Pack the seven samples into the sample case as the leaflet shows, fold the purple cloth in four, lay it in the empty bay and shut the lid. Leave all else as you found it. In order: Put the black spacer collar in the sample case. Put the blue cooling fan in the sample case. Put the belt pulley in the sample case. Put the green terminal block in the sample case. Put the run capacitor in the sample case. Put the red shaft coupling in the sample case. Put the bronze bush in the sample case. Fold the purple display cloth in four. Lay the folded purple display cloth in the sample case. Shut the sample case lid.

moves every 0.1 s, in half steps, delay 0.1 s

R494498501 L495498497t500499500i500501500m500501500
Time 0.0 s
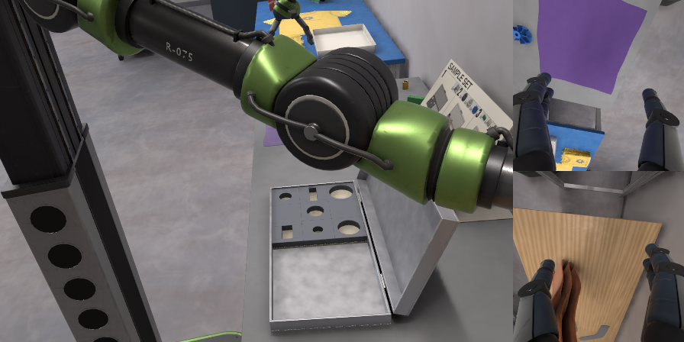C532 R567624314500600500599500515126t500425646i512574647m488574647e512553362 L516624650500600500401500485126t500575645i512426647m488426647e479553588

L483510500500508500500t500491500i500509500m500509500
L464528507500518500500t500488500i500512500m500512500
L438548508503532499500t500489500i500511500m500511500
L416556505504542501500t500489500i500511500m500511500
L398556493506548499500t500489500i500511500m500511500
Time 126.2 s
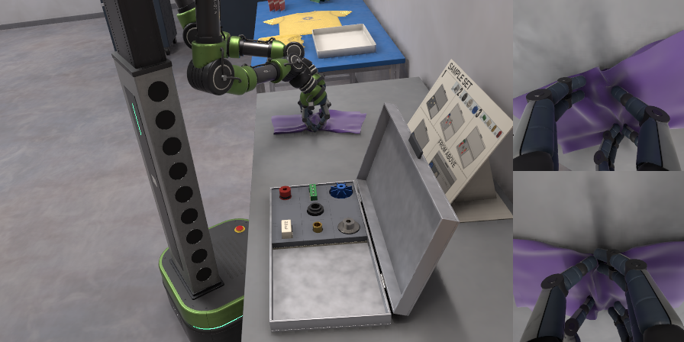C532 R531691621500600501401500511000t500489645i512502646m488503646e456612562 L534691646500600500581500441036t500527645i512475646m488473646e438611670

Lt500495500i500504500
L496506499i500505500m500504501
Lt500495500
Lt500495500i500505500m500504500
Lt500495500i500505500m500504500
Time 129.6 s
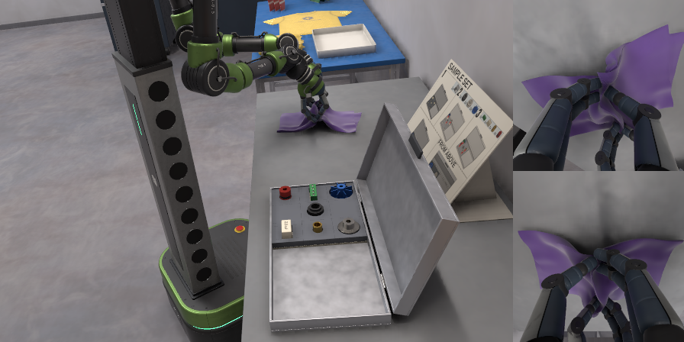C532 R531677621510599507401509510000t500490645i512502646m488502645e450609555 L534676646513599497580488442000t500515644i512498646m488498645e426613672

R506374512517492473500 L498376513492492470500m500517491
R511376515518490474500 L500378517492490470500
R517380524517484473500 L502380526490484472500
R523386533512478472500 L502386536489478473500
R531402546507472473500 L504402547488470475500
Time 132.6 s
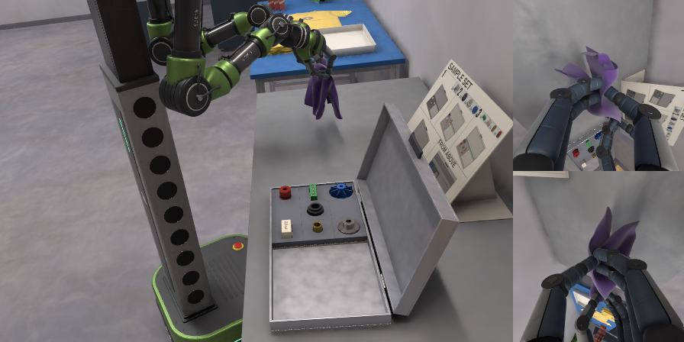C532 R539636596537589527410542488000t500490645i512502646m488502645e441608515 L534636621546588492583454468000t500515644i512498646m488498645e410613638

B462444486
B460441485
B459439484
B457438483
B457437483
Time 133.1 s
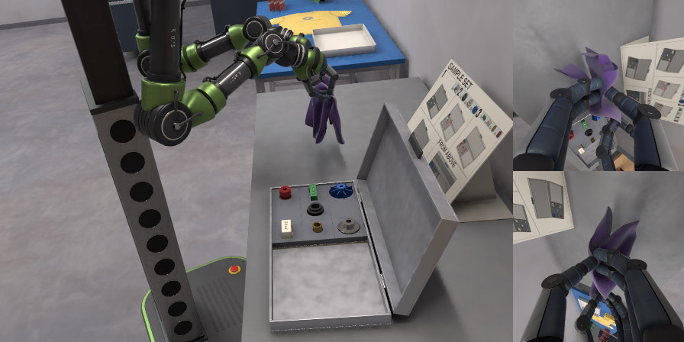C532 R534636554539589525409542493000t500490645i512502646m488502645e431608478 L530636579546588490581454464000t500515644i512498646m488498645e407613602

B456436483
B456436484
B456436484
B458437484
B458439483
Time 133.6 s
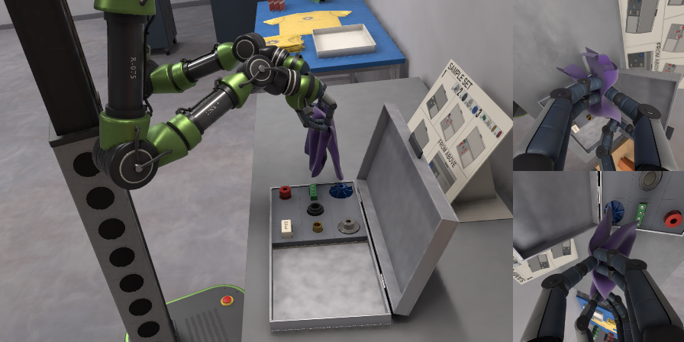C532 R525636508540589523409542498000t500490645i512502646m488502645e418609439 L523636533545588487579454459000t500515644i512498646m488498644e402613564

B459441484
B461443485
B464445486
B465448486
B467452487
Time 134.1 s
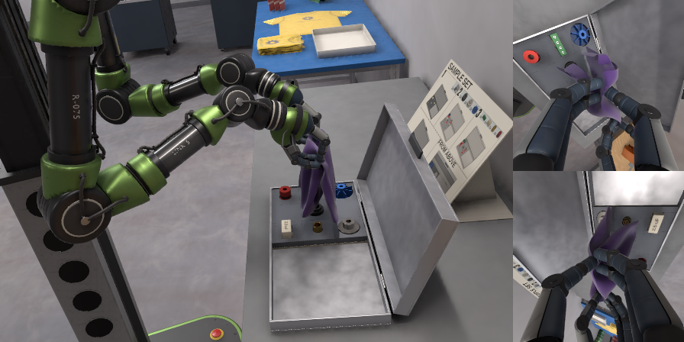C532 R515636467542589521409542503000t500490645i512502646m488502645e405609405 L514635492544588485576454455000t500515644i512498646m488498645e395613530

B470456489
B474460490
B477465491
B480470492
B483475494
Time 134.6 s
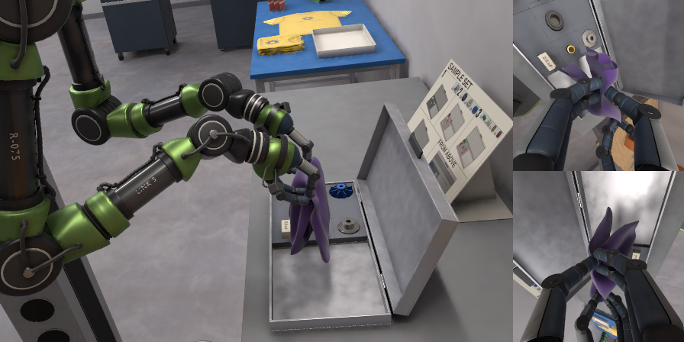C532 R506636439542589519409542507000t500490645i512502646m488502645e395609382 L506635464544588483574454452000t500515644i512498646m488498645e389613508

B487480495
B491486496
B494492497
hold
hold
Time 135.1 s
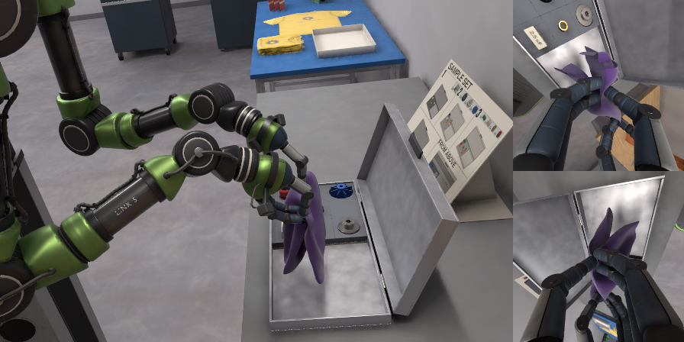C532 R503636428543588519410542508000t500490645i512502646m488502645e391609375 L503635453544588482574454451000t500515644i512498646m488498645e387613501

hold
hold
hold
hold
hold
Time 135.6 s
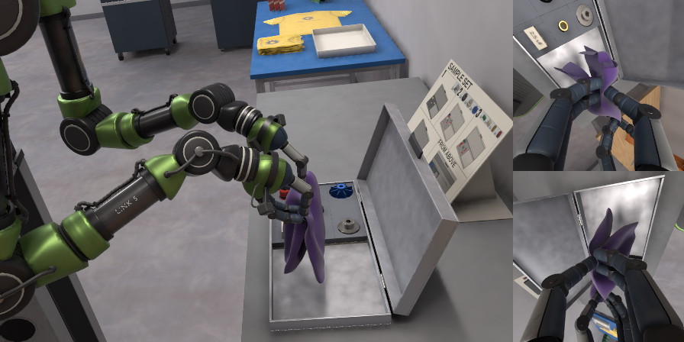C532 R503636429542589519409542508000t500490645i512502646m488502645e391609375 L504636454543588482574454451000t500515644i512498646m488498645e387613501

hold
hold
hold
hold
hold
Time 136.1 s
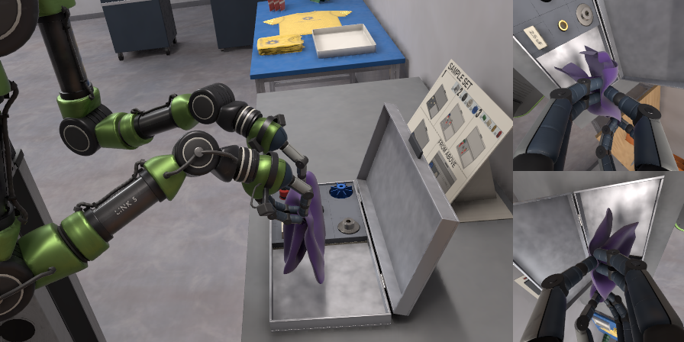C532 R503636429542589519409542508000t500490645i512502646m488502645e391609375 L504636453543588482574454451000t500515644i512498646m488498645e387613501

hold
R535498495498500499500 L533500494
R572498491495500497500 L571502488503500499500
R604500487495502497500 L603502484503498499500
R614502486495502497500 L616504483
R615506485494502498500 L616506483503498499500
